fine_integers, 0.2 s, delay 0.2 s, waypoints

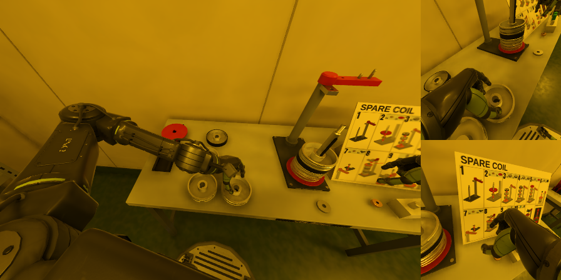R 477 -422 134, 27 31 -91, 88 -47 10, 29, tips 15 16 124, 15 77 126, 6 43 74, -10 41 66, -22 40 59. L 353 6 63, -15 -40 -91, -93 36 -1, 40, tips 15 -9 125, 15 -84 125, 7 -44 74, -10 -40 66, -21 -39 60. Base. Head 17 45. Camera 98 23 514, 67 21 -71, 30 -95 0
47664,-42238,13449,-25220,-15442,-6014,2891,1502,1630,12446,1491,7709,12562,646,4334,7400,-980,4060,6644,-2179,3951,5913,35328,578,6279,15569,-22850,3553,3979,1494,-906,12462,1476,-8409,12514,658,-4361,7391,-996,-4031,6604,-2119,-3870,5974,0,0,0,3016,7916

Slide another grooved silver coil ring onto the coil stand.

47664,-42285,13422,-25183,-15377,-5924,2926,1525,1620,12440,1493,7702,12564,647,4337,7323,-981,4063,6658,-2141,3952,5818,35078,709,3279,15573,-22854,3553,3255,1494,-1306,12462,1477,-7740,12515,659,-4394,7317,-1001,-4041,6526,-2093,-3862,5979,14,-25,-4,3016,7916
